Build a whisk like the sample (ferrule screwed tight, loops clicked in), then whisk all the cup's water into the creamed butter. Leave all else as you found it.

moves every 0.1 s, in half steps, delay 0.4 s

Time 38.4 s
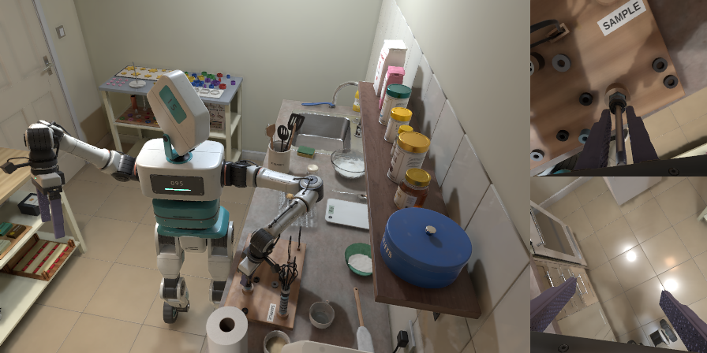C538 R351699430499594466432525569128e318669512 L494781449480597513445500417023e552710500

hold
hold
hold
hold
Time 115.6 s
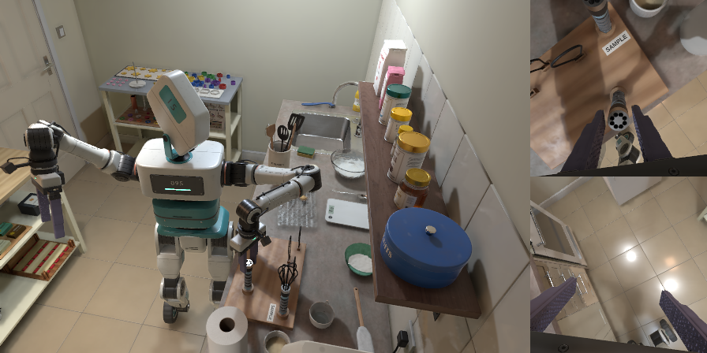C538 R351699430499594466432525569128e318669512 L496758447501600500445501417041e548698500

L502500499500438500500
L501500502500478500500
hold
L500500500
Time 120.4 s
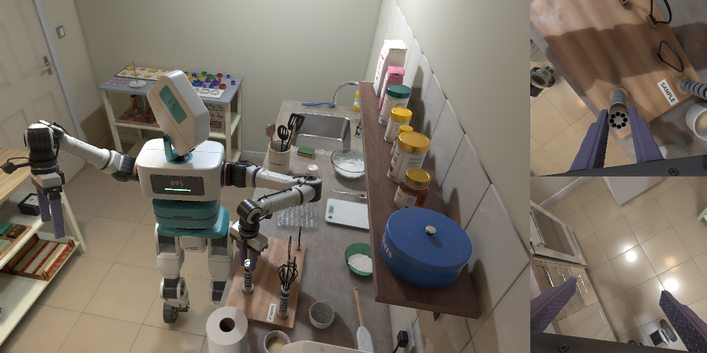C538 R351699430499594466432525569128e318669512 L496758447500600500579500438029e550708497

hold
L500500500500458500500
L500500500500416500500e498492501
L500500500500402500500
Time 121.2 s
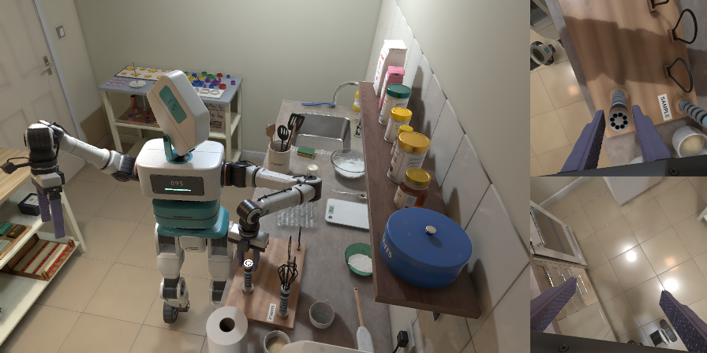C538 R351699430499594466432525569128e318669512 L496758447500600500597500474041e549707497

L500500500500402500500
L500500500500402500500e500492503
L500500500500400500500
L500500500500400500500
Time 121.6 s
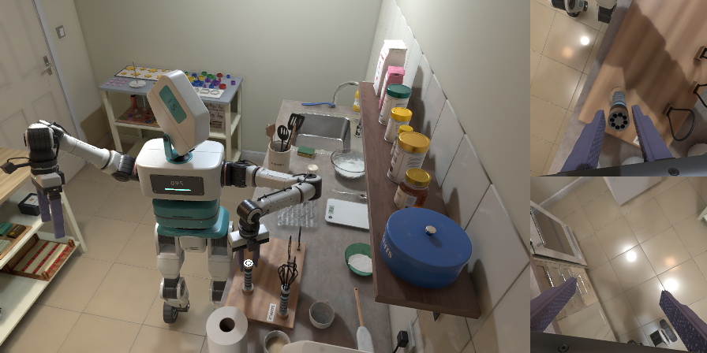C538 R351699430499594466432525569128e318669512 L496758447500600500588500547041e549706497

L500500500500400500500e497488502
L500500500500400500500
L500500500500402500500
L500500500500402500500
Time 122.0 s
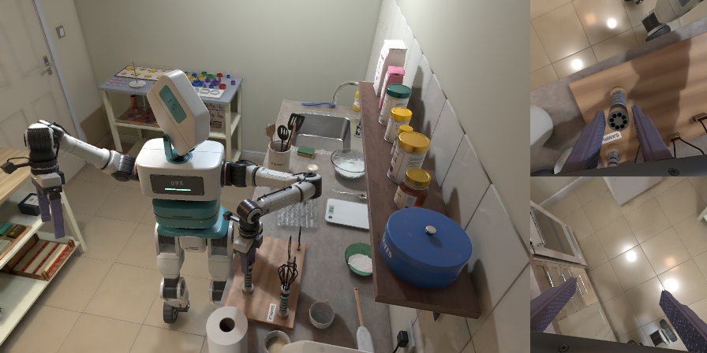C538 R351699431499594466432525569128e318669512 L496758447500600500532500595041e549705498

L500500500500400500500e498492501
L500500500500400500500
L500500500500408500500
L500500500500444500500
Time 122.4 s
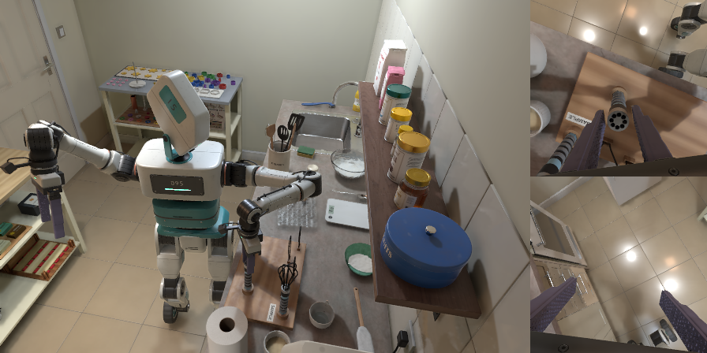C538 R351699431499594466432525569128e318669512 L496758447500600500458500591041e549703498

L500500500500480500500
hold
hold
L500500500500500500477
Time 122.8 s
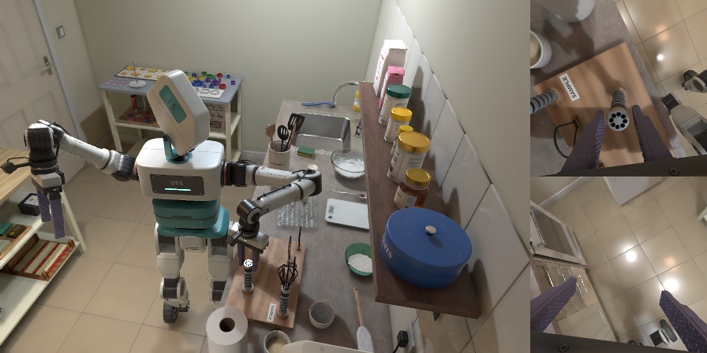C538 R351699431499594466432525569128e317669512 L496758447500600500410500543041e549702499

hold
hold
hold
hold
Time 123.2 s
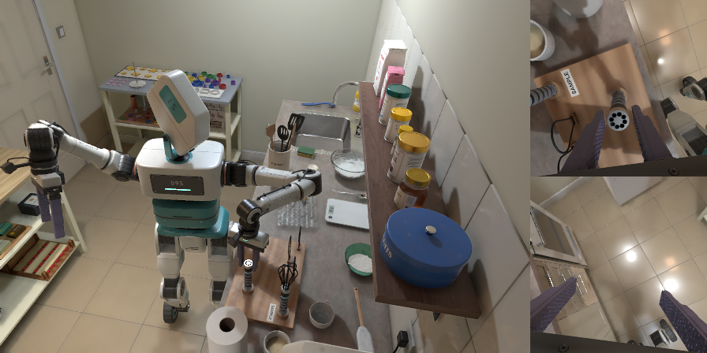C538 R351699430499594466432525569128e317669512 L496758447500600500408500540041e549702499

hold
hold
hold
L500500500500542500500e498496501
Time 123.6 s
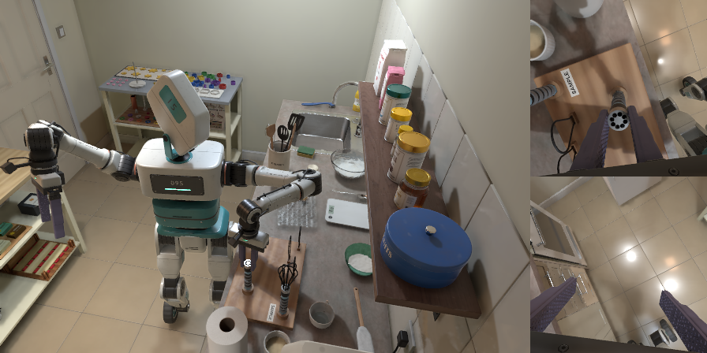C538 R351699430499594466432525569128e317669512 L496758447500600500408500540029e549702499

L500500500500584500500
L500500500500600500500
L500500500500600500500e500504497
L500500500500600500500
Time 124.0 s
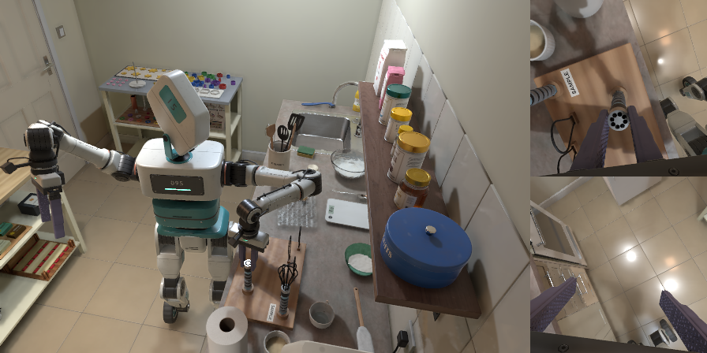C538 R351699430499594466432525569128e317669512 L496758447500600500410500543029e549702499

L500500500500600500500
L500500500500600500500
L500500500500598500500e499502498
L500500500500598500500
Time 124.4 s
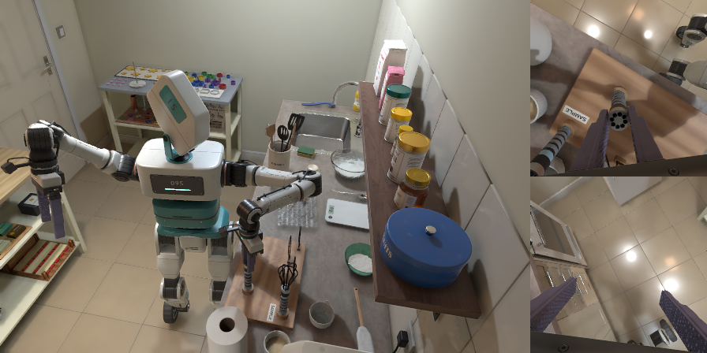C538 R351699430499594466431525569128e318669512 L496758447500600500463500593029e549703498

L500500500500600500500
L500500500500600500500
L498500501500600500500e499502498
L498500501500602500500
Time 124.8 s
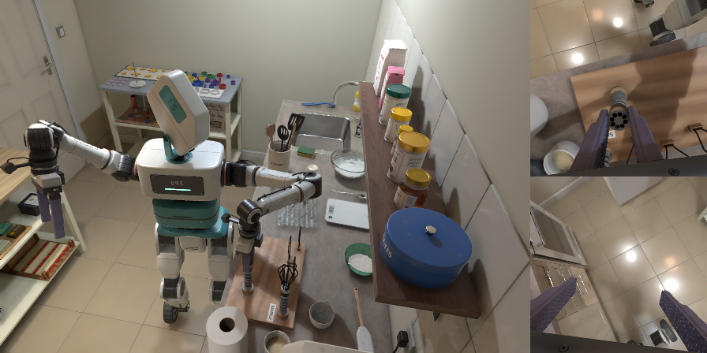C538 R351699430499594466432525569128e317669512 L496758447500600500536500593029e549704498

L500500500500598500500
L500500500500500500500
hold
hold
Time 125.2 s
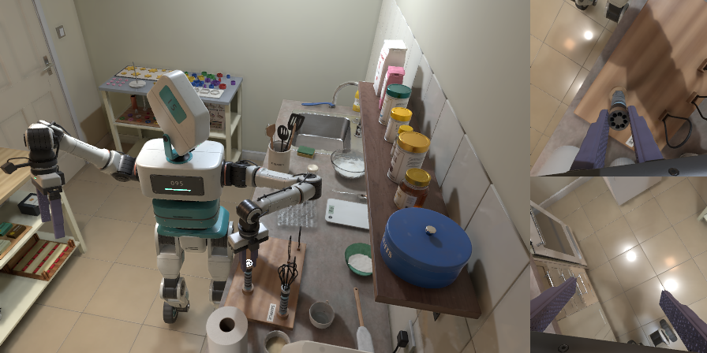C538 R351699430499594466432525569128e318669512 L496758447500600500590500544029e549706497

hold
hold
L500500500500500500517
hold
